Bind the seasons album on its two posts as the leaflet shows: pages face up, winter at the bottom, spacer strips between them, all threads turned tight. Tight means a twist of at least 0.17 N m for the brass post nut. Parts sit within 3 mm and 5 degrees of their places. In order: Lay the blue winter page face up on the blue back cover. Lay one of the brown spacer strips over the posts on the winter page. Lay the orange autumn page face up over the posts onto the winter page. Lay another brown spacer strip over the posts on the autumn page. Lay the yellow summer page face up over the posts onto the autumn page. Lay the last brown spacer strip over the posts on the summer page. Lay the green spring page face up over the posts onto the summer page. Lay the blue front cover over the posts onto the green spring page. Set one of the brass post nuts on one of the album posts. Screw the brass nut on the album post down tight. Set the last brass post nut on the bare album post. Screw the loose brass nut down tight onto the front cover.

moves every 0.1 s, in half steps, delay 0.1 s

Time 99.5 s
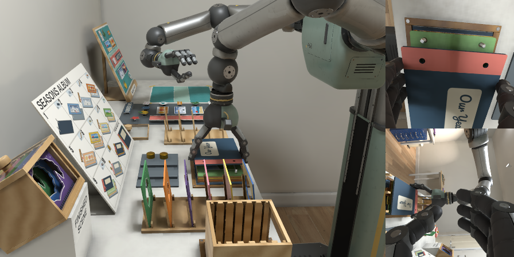C520 R502559553562501422501400500020t500480645i523518646m500518647r477518647e533523633 L524602477500600500400500494123t500574645i523433646m500433647r477433647e563497424

hold
L503498498
L504498495
L504500492503498500500
L505500489
L505500489501500502500
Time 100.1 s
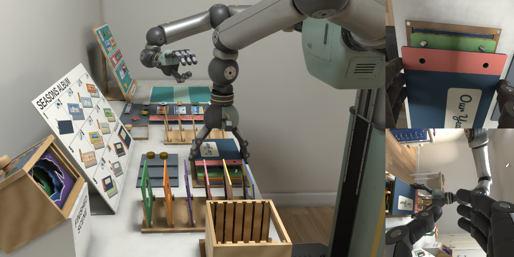C520 R502559553562501422501400500020t500480645i523518646m500518647r477518647e533523633 L525602476500600501400500494123t500575645i523434646m500433647r477433647e564497423

L503500490
L503500490501500502500
L504500492
L506500491503500500500e506498495
L505498489
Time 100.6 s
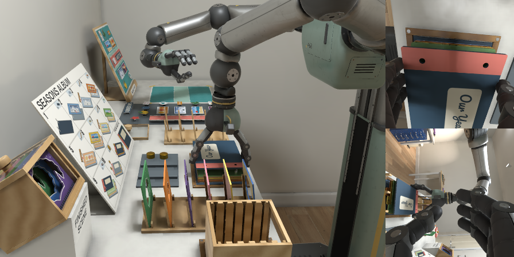C520 R502559553562501422501400500020t500480645i523518646m500518647r477518647e533523633 L525603473499600502400499494123t500575645i523434646m500433647r477433647e566498420

L504500492501500502500
hold
L503504500
L501506502
L500508500t500489504m500509502r500506501
